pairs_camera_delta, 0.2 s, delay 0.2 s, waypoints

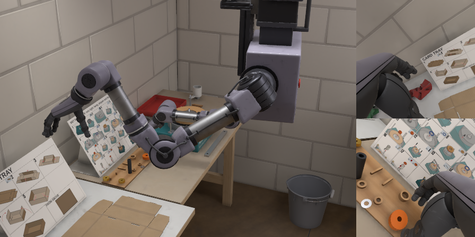R -152 129 2339, 2 90 43, -97 -8 21, 54, tips 15 12 125, 24 82 125, 5 81 125, -11 40 66, -27 38 59. L -337 43 1493, 1 90 43, 97 9 -22, 96, tips 15 12 123, 26 -105 124, 5 -106 125, -16 -106 122, -40 -102 103. Base. Camera 1202, -1 -90 -43

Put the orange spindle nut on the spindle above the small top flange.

R: position x=-5 y=+9 z=-1 rotation rx=+0.0 ry=-1.3 rz=-0.2 grip=-1 thumb thumb_x=+0 thumb_y=+0 thumb_z=+0 index index_x=+0 index_y=+0 index_z=+0 middle middle_x=+0 middle_y=+0 middle_z=+0 ring ring_x=+0 ring_y=+0 ring_z=-1 little little_x=+0 little_y=+0 little_z=+0 | L: position x=+0 y=+1 z=+0 rotation rx=+0.1 ry=+0.0 rz=+0.0 | base forward=+0 left=+1 turn_left=+0.0
